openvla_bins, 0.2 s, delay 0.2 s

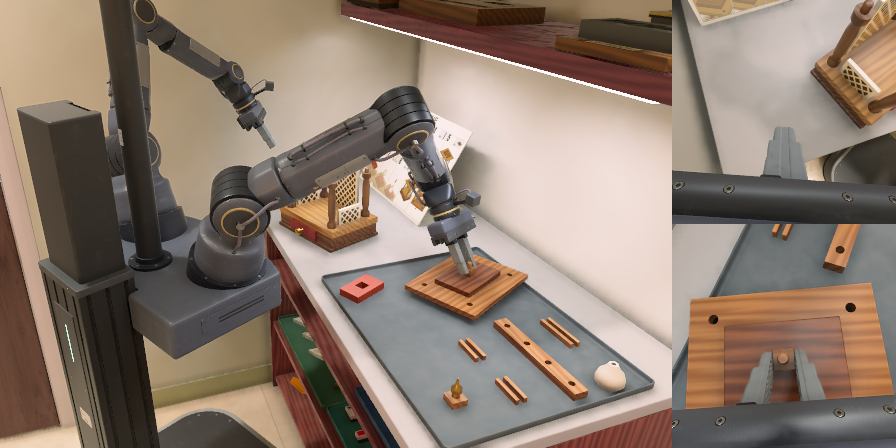R 295 96 1328, 37 93 5, -68 30 -67, 22. L -190 -236 1728, 49 78 38, -4 46 -89, 0. Base. Camera 707, 1 -91 -42

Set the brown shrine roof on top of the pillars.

128 117 122 128 128 128 0 128 128 128 128 128 128 0 128 128 128
